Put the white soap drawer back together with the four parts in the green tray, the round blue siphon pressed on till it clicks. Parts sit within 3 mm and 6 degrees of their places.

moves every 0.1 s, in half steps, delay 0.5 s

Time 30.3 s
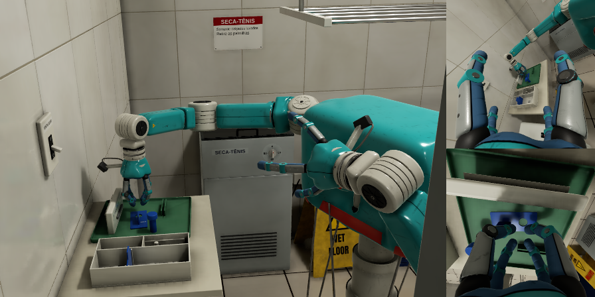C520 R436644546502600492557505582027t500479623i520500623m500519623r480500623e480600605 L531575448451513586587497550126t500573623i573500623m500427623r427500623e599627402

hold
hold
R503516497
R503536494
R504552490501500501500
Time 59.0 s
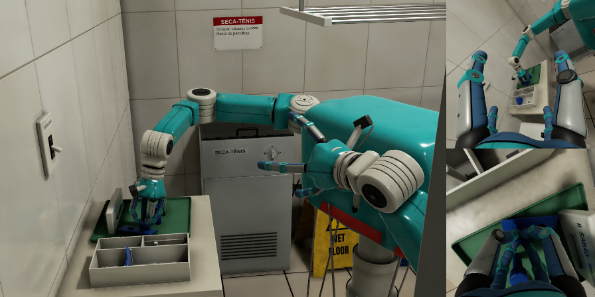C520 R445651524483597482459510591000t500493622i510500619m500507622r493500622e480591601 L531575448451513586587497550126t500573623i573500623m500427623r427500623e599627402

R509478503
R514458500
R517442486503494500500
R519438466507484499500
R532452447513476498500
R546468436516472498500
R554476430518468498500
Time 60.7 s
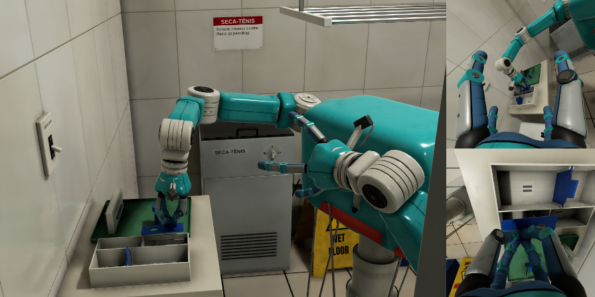C520 R466635497490600499424493565000t500493622i510500619m500507622r493500622e482582570 L531575448451513586587497550126t500573623i573500623m500427623r427500623e599627402

Rt499535463i463501459m499458440
R501498501t498535463i463501459m499458440
R503504503500502503500t498535463i463501460m499458440
R504508501t498535463i463501460m499458440
R504508501499504504500t498535463i463501460m499458440
R504508501t498535463i463501460m499458439
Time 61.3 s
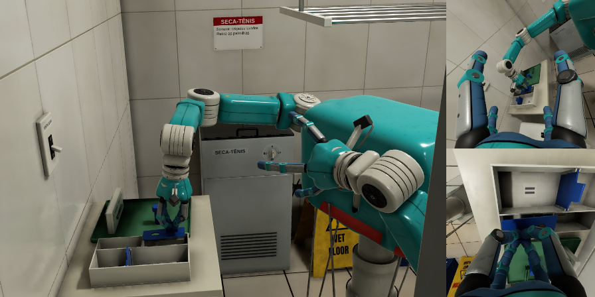C520 R466637496490600499424493564000t500493622i510500619m500507622r493500622e482583568 L531575448451513586587497550126t500573623i573500623m500427623r427500623e599627402

R503508503493502501500t498535463i463501460m499458439
R503506503490502499500t498535463i463501460m499458439
R501506504493500499500t498535463i463501460m499458439
R503506503497500500500t498535463i463501461m499458439
R501502501501500501500t498535463i463501461m499458439r542500437
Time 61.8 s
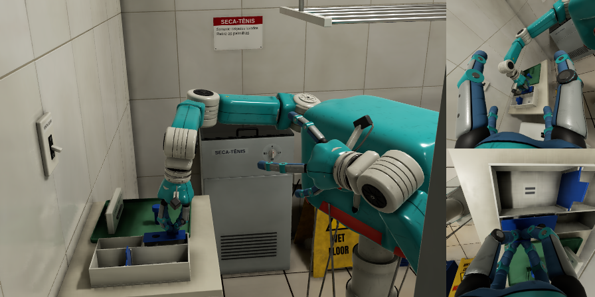C520 R467639496488599499425492566000t500493622i510500619m500507622r493500622e482584568 L531575448451513586587497550126t500573623i573500623m500427623r427500623e599627402

R499500504504500501500t498535463i463501461m498458439
R499502501510500501500t498535463i464501461m498458439
R501504499516500501500t498535463i464501461m498458438
R503504494517500503500t498535463i464501462m498458439
R501504496514500503500t498535464i464501462m498458439
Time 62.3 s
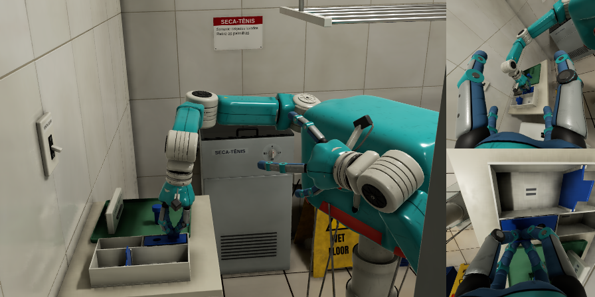C520 R467642497488599494426495567000t500493622i510500619m500507622r493500622e481585572 L531575448451513586587497550126t500573623i573500623m500427623r427500623e599627402

R500506497t498535463i464501462m498458438
R501506499t498535464i464501463m498458439
R500504500500500500500t498535464i464501463m498459439
R501504501t498535464i464501463m498459439
Rt498535463i464501463m498459438
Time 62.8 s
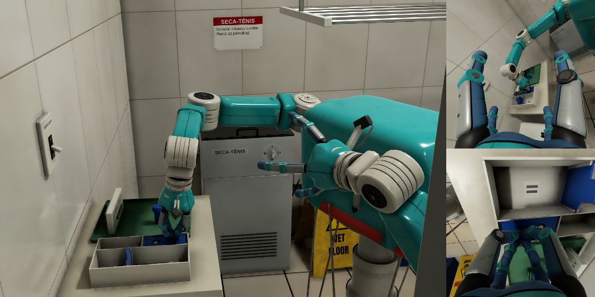C520 R467643497487599506426486566000t500493622i510500619m500507622r493500622e482585566 L531575448451513586587497550126t500573623i573500623m500427623r427500623e599627402

Rt498535464i464502464m498458439
Rt498535464i464502464m498458439
Rt498535464i464502464m498458439
Rt498529475i470502475m499461455r539501455
R500500500t499511493i488501493m498483488r518501488
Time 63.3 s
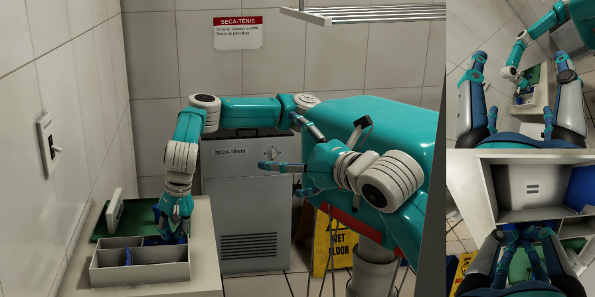C520 R467645496486599508426485565000t500493622i510500619m500507622r493500622e483586563 L531575448451513586587497550126t500573623i573500623m500427623r427500623e599627402

Rt500499500i501500500m500501500r499500500
R499500501t500498500i502500500m500502500r498500500
Rt500497500i504500500m500503500r497500500
R499502501t500497499i505500500m500503499r497500499
R500500500t500495500i506500502m500506500r494500500
R500498500t500489500i511500502m500513500r488500500
Rt500490501i509500503m500510501r490500501
Rt500494501i504500502
Rr498500501
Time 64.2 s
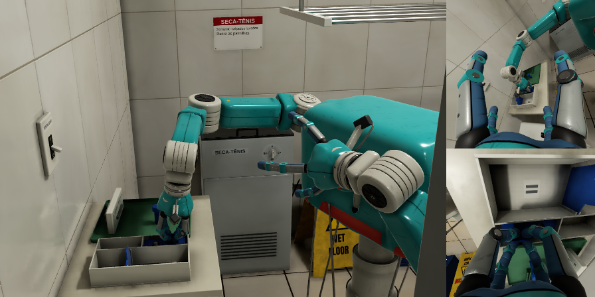C520 R466645496487599508426485566008t500489622i512500620m500510622r489500623e483586563 L531575448451513586587497550126t500573623i573500623m500427623r427500623e599627402

hold
hold
R501476501
R500454506
R492442526497506497500
R482442553497512494500t500496500i505500500m500504500r495500499
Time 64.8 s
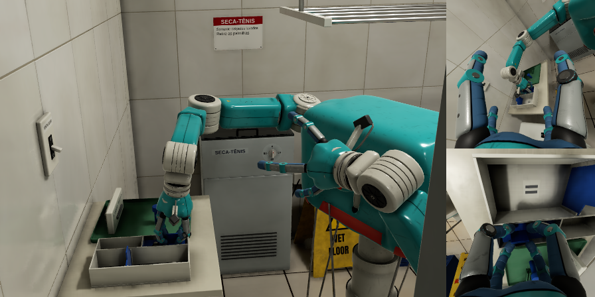C520 R466646496487599508426485565030t500478623i522500623m500521623r478500623e483587563 L531575448451513586587497550126t500573623i573500623m500427623r427500623e599627402

R472462577494516492500t500492500i508500500m500508500r492500499
R468484589493520490500r492500500
R466496598494522489500
R467496597494522489500
R468498595494520489500r499500500e501498585
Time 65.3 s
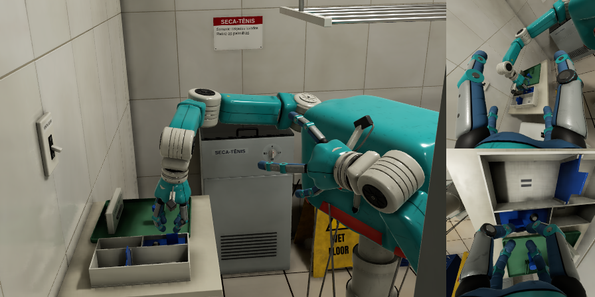C520 R464637500488599507428486568030t500478623i521500623m500522623r478500623e483583566 L531575448451513586587497550126t500573623i573500623m500427623r427500623e599627402

R470498588494520492500
R477496567496516493500
R486496545497510494500
R493498524
hold
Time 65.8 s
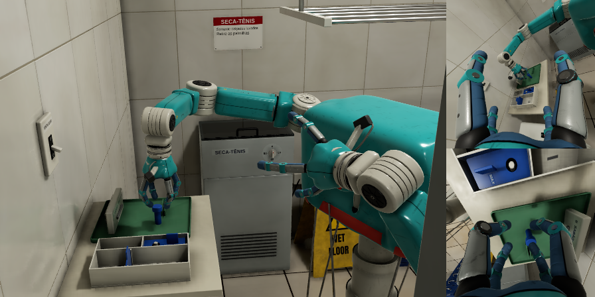C520 R456633524498600503441497581045t500471623i529500623m500529623r470500623e480581589 L531575448451513586587497550126t500573623i573500623m500427623r427500623e599627402

hold
hold
R503512500
R503530500
R504544499500500503500
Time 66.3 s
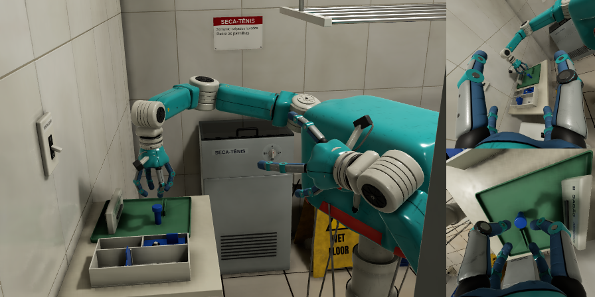C520 R451633538503600500449502586046t500471623i529500623m500529623r470500623e481581602 L531575448451513586587497550126t500573623i573500623m500427623r427500623e599627402

R504546499t500503500i498500500m500497500r503500500
R503538500t500511497i485500495m500485495r516500495
R501526501t500502500i498500500m500498500r503500500
R501514501t500512495i482500493m500483493r518500493
Rt500496501i505500502m500505502r494500502
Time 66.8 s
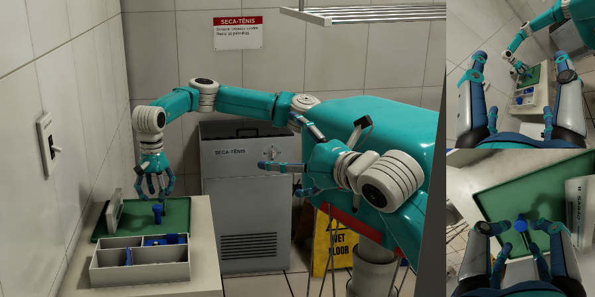C520 R451638537503600500449502586046t500471623i529500623m500529623r470500623e481583602 L531575448451513586587497550126t500573623i573500623m500427623r427500623e599627402

hold
Rt500502500i495500499m500496500r505500499
Rt500523488i469500481m500470482r532500481
Rt500536474i455500458m500455459r546500458
Rt500499501i497500500m500498500r503500500
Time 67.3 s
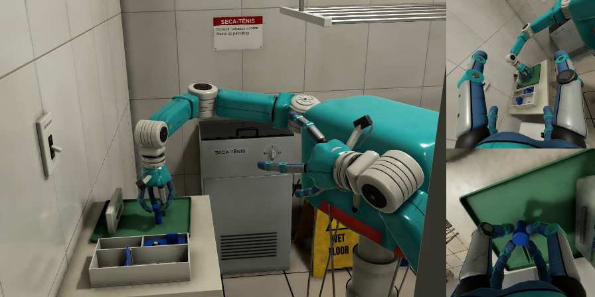C520 R451646537502600500449501586025t500480620i519500620m500519620r481500620e480587603 L531575448451513586587497550126t500573623i573500623m500427623r427500623e599627402

Rt500515492i476500486m500477486r524500485
Rt500528479i461500465m500462466r539500464
Rt500534471i456500452m500457453r544500451
Rm500458454r543500452
hold
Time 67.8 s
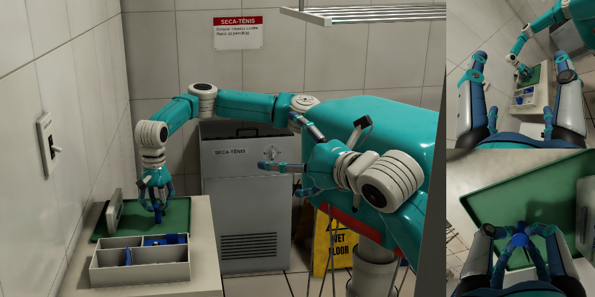C520 R451646537502600500449501586021t500482620i517500620m500517619r483500620e480587603 L531575448451513586587497550126t500573623i573500623m500427623r427500623e599627402

Rt500532472i457500453r543500453
hold
R501494499
R501476499
R503458491500498500500
R504450467500492500500
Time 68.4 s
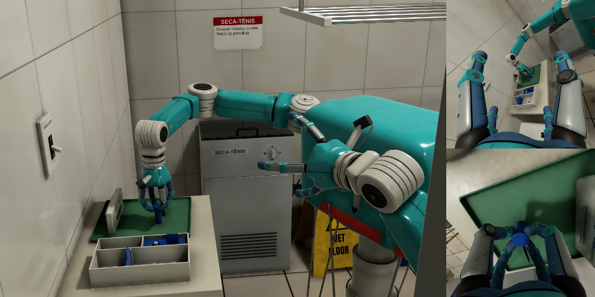C520 R451646537502600500449501586020t500483620i517500620m500516620r483500620e480587603 L531575448451513586587497550126t500573623i573500623m500427623r427500623e599627402

R509450439500486500500
R512460416500480500500
R513470407500476500500
R515474402500476503500
R513476404500476503500
R513478407500476500500
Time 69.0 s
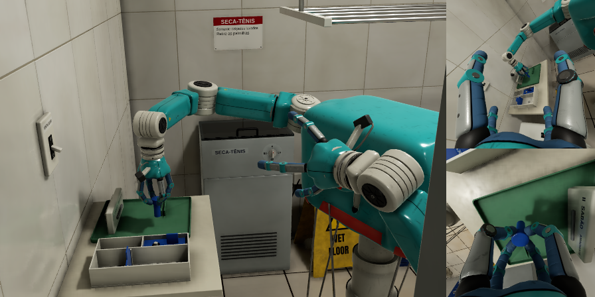C520 R452638532502600500446501584020t500483620i517500620m500516620r483500620e480584600 L531575449451513586587497550126t500573623i573500623m500427623r427500623e599627402

R512484414500480500500
R509502442499486501500
R505520474
R503516494499498501500
R501504499
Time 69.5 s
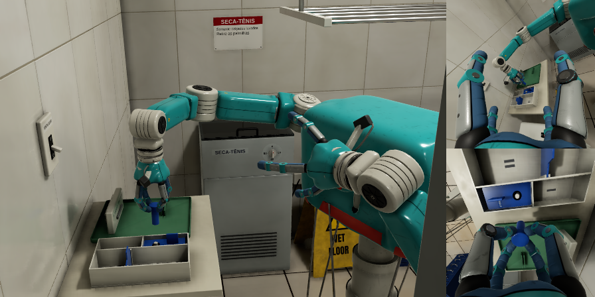C520 R455631506502600500429501570020t500483620i517500620m500516620r483500620e481582576 L531575448451513586587497550126t500573623i573500623m500427623r427500623e599627402

hold
hold
hold
hold
R503498503
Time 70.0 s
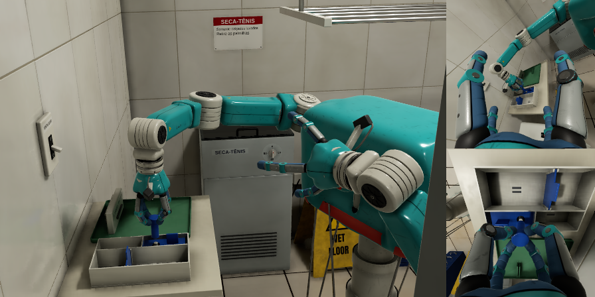C520 R456633496502600500423502564020t500483620i517500620m500516620r483500620e484584562 L531575448451513586587497550126t500573623i573500623m500427623r427500623e599627402

hold
hold
R501496501
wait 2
R501500501
R500504500500500497500
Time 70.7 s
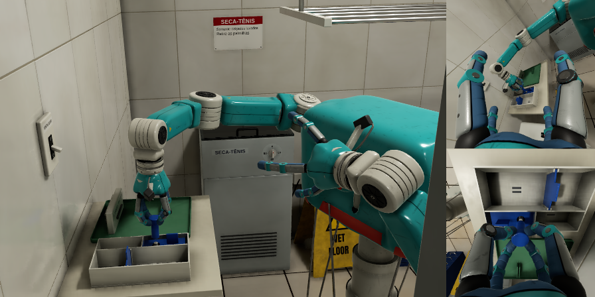C520 R456634496502600500423501564020t500483620i517500620m500516620r483500620e484584562 L531575448451513586587497550126t500573623i573500623m500427623r427500623e599627402

R499508501499500496500
R500508500497500494500
R501508501
R501506501
R501506501
R501508501
R501508501
R501508501
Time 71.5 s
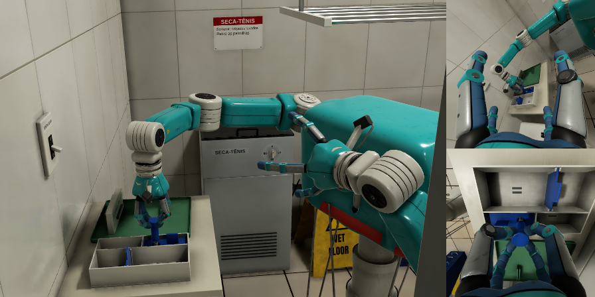C520 R456636496504600499423504564020t500483620i517500620m500516620r483500620e484585562 L531575448451513586587497550126t500573623i573500623m500427623r427500623e599627402

R503508500t500532474m500458455
R503508500
R501508501
R501508501
R501508501
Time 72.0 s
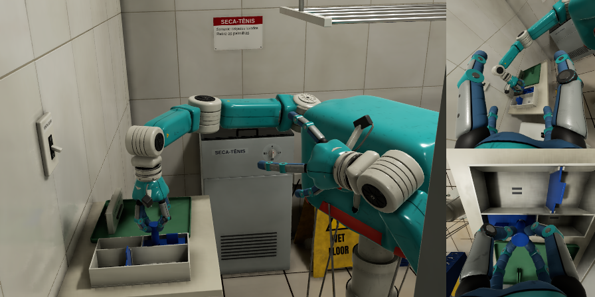C520 R456638496505600498423505564020t500483620i517500620m500516620r483500620e483587562 L531575448451513586587497550126t500573623i573500623m500427623r427500623e599627402

R503508500
R503508500
R501508501
R501510501
R501510501
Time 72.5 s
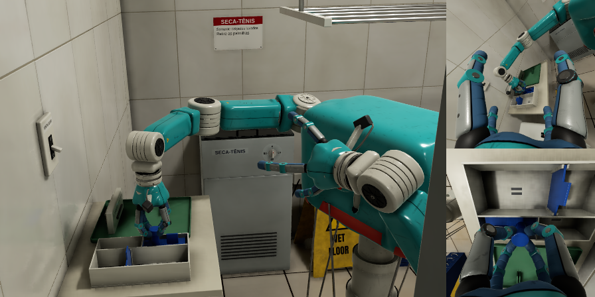C520 R456641496505600498423505564020t500483620i517500620m500516620r483500620e483588562 L531575448451513586587497550126t500573623i573500623m500427623r427500623e599627402

R503508500
R503506500
R501504501
hold
hold
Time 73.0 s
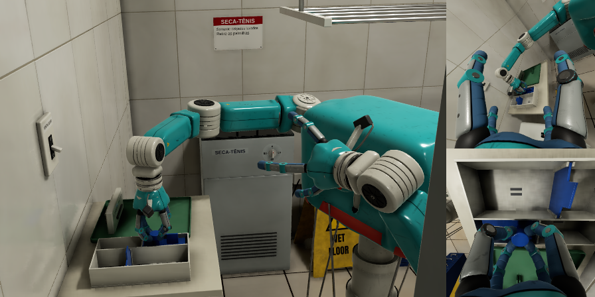C520 R456644496505600498423505564020t500483620i517500620m500516620r483500620e483590562 L531575448451513586587497550126t500573623i573500623m500427623r427500623e599627402

hold
R501504501
R501510501
R501514501
R501518501
R501524501
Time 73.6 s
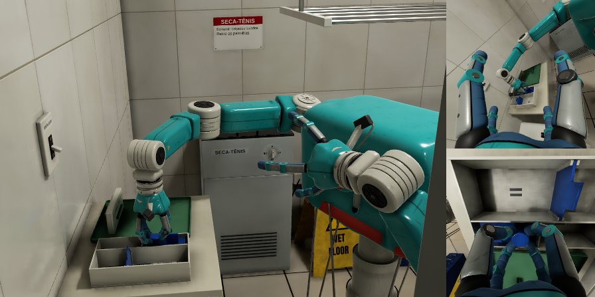C520 R456646496505600498423505564020t500483620i517500620m500516620r483500620e483591562 L531575448451513586587497550126t500573623i573500623m500427623r427500623e599627402

R501528501
R503532503t500532472i458500454r542500454
R503536503
R501538501
hold
R503536503503498497500
hold
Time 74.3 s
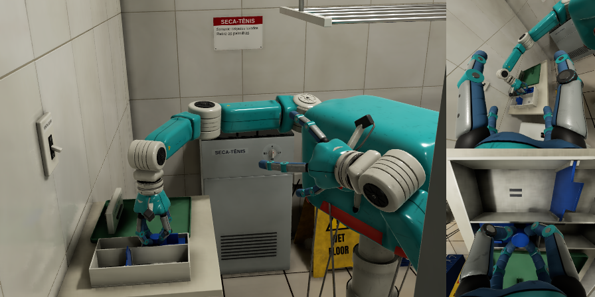C520 R456646495504600497423505564020t500483620i517500620m500516619r483500620e483591562 L532575449451513586587497550126t500573623i573500623m500427623r427500623e599627402

hold
R503532503
R501526501
R501520501
R503514503
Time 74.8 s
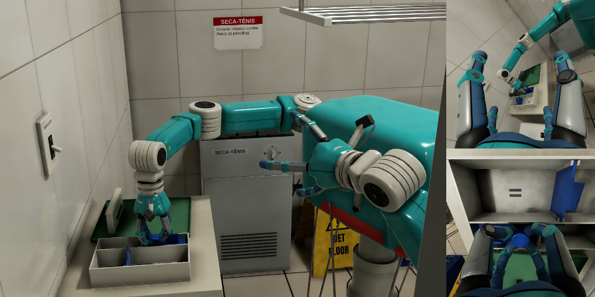C520 R456647496504600497423505564020t500483619i517500620m500516619r484500619e483591562 L532575449451513586587497550126t500573623i573500623m500427623r427500623e599627402

R503508503
R503502503t500530476i459500460m500460461r540500460
R503500503t500515491i477500486m500477486r523500486
Rt500499500i499500500m500499500r501500500
Rt500499500i501500500m500501500r499500500
Ri499500500m500499500r501500500
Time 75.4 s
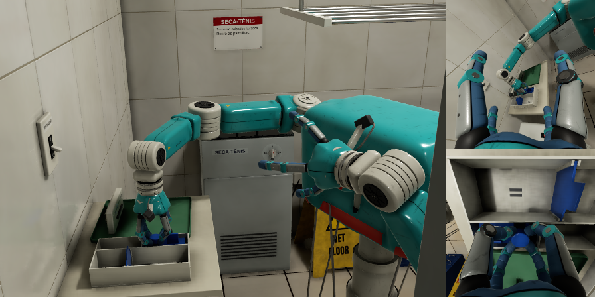C520 R456647496504600498423505564020t500483619i517500620m500516619r484500619e483591562 L531575448451513586587497550126t500573623i573500623m500427623r427500623e599627402

R501500501t500500499i499500500m500500499r500500499
R501496501t500498500i501500500m500502500r498500500
R501480501t500498500
R501460501t500498500i502500499m500502500r498500500
R492440514494502500500t500501500i501500499m500501500r499500500
R478432531484502499500t500499501i504500501m500503501r497500501
R462448550475502497500t500496502i505500502m500505502r495500502
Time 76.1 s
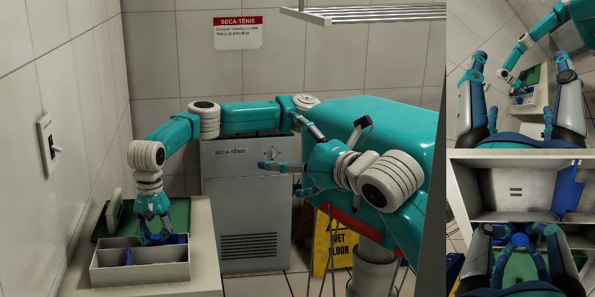C520 R456646496505600498423505563026t500480620i520500621m500519620r481500620e483591562 L531575448451513586587497550126t500573623i573500623m500427623r427500623e599627402

R451476564469502497500t500494502i506500502m500506502r494500502
R446494570465502496500t500486502i513500502m500514502r486500502
R444500571463502498500t500487501i513500501m500514501r486500501
R447502571463502498500t500490501
R448502570463502498500i506500500e505524586
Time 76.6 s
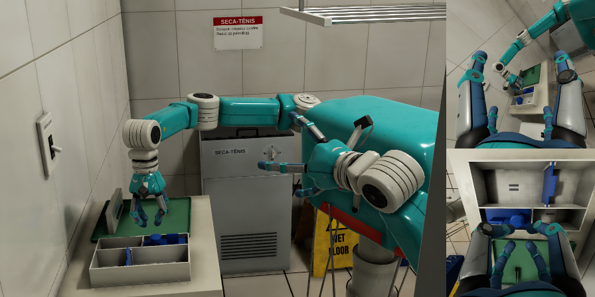C520 R452634500505599490423510564030t500478621i523500621m500522621r478500621e482586567 L531575448451513586587497550126t500573623i573500623m500427623r427500623e599627402

R446502570463502498500
R446502570463502498500t500499500
R447502568466502498500
R451502567466502498500
R461504551472502497500
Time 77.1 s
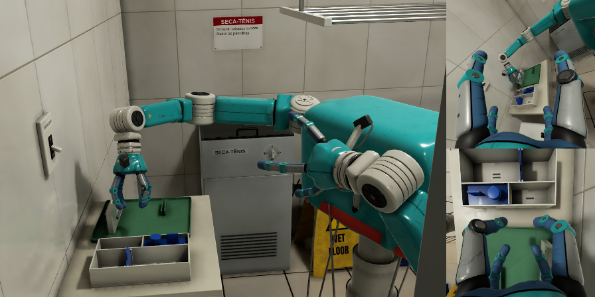C520 R437633518506591458426532558061t500463623i537500623m500537623r463500623e479591594 L531575448451513586587497550126t500573623i573500623m500427623r427500623e599627402

R475508534482502499500
R489506517492500500500
hold
hold
hold
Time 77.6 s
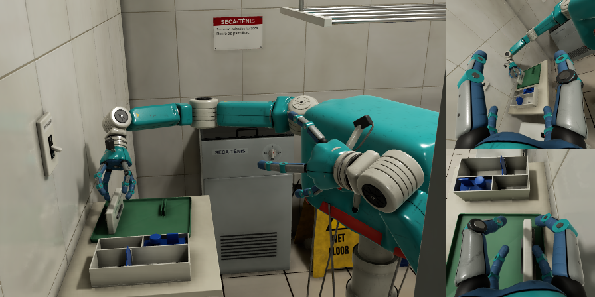C520 R423633536506572431428551547064t500461623i539500623m500538623r462500623e481599609 L531575448451513586587497550126t500573623i573500623m500427623r427500623e599627402

hold
R503512489
R504528476500500503500
R502540466
R504542462500500503500
R502532466t500508498i488500498m500488498r512500498
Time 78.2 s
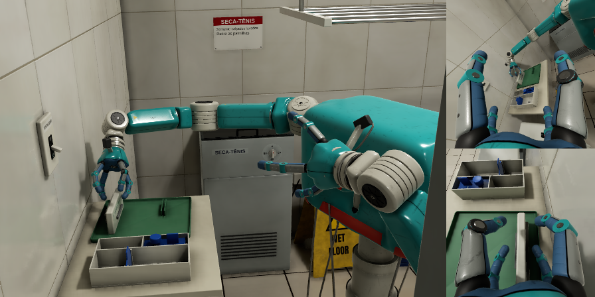C520 R420634539506568427428554544064t500461623i539500623m500538623r462500623e481602610 L531575448451513586587497550126t500573623i573500623m500427623r427500623e599627402

R504522476t500502500i498500500m500499500r502500500
R503510489t500512497i483500496m500484496r517500496
Rt500498501i504500501m500504501r496500501
hold
Rt500501502i500500502m500504502r500500502
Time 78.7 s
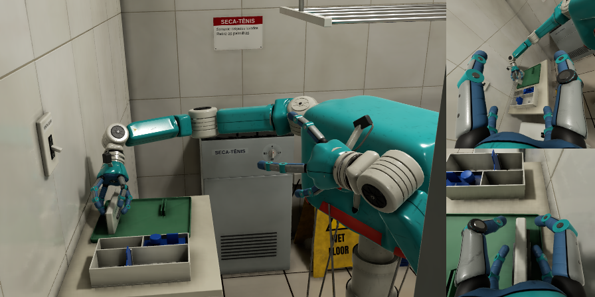C520 R421644531505568427427553544063t500462623i538500623m500538623r462500623e481606606 L531575448451513586587497550126t500573623i573500623m500427623r427500623e599627402

Rm500501501
Rt500505500i495500500m500500501r505500500
Rt500506500i495500500m500501500r506500500
Rt500506500i495500500r505500500
Rt500505500i495500500r505500500
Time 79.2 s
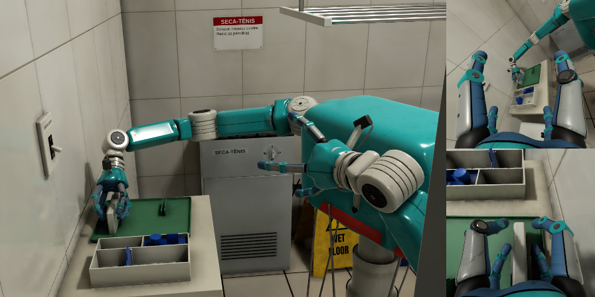C520 R421646529505568427427553544055t500465623i534500623m500534623r466500623e481607604 L531575448451513586587497550126t500573623i573500623m500427623r427500623e599627402

Rt500506500i495500500r506500500
Rt500506500i495500500r506500500
Rt500506500i495500500r506500500
Rt500506500i494500500r506500500
Rt500501500i499500500r506500500
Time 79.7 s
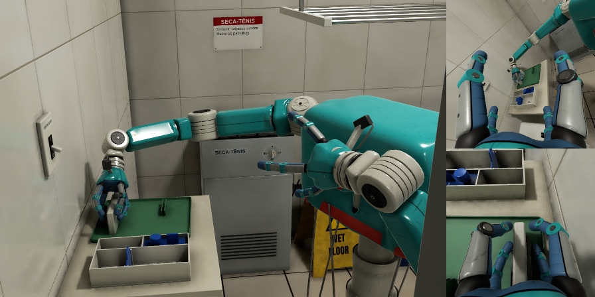C520 R421646529505568427427553544047t500475623i526500623m500535623r474500623e481607604 L531575448451513586587497550126t500573623i573500623m500427623r427500623e599627402

Rt500509496i486500494m500487497r513500494
Rt500525483i464500474m500462482r534500475
Rt500536468i453500450m500449461r544500452
Rt500537465i453500444m500449455r544500446
hold
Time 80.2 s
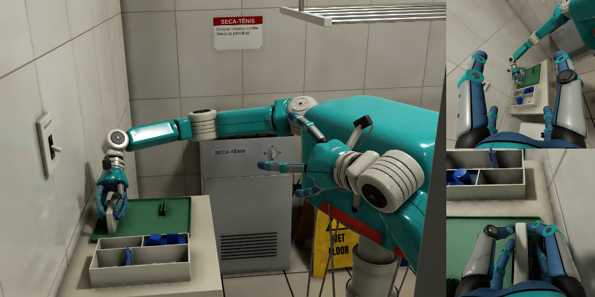C520 R421646529505568427427553544040t500481624i522500624m500535623r481500624e481607604 L531575448451513586587497550126t500573623i573500623m500427623r427500623e599627402

R501496499499500501500t500535467i453500445r544500446
hold
Rt500534468
R501494501
R501476501
